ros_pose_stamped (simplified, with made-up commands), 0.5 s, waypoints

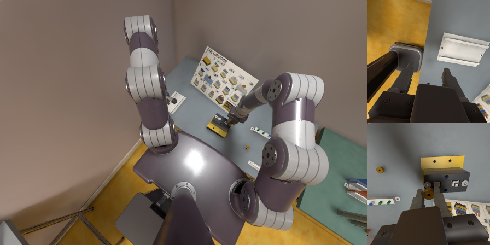R 416 -26 167, 1 0 -100, -14 99 0, 24. L 264 386 149, 1 0 -100, 100 0 1, 66. Base. Camera -10 35 913, 31 22 -92, 57 -82 0
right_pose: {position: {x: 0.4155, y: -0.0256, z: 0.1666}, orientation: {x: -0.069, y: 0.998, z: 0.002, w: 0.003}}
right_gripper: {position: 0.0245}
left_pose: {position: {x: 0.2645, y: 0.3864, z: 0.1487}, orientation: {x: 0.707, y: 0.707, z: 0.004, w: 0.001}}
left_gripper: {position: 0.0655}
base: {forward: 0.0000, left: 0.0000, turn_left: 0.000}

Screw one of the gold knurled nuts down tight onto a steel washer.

right_pose: {position: {x: 0.4138, y: -0.0276, z: 0.1618}, orientation: {x: -0.069, y: 0.998, z: 0.002, w: 0.003}}
right_gripper: {position: 0.0000}
left_pose: {position: {x: 0.2642, y: 0.3865, z: 0.1486}, orientation: {x: 0.707, y: 0.707, z: 0.004, w: 0.001}}
base: {forward: 0.0001, left: 0.0002, turn_left: 0.000}
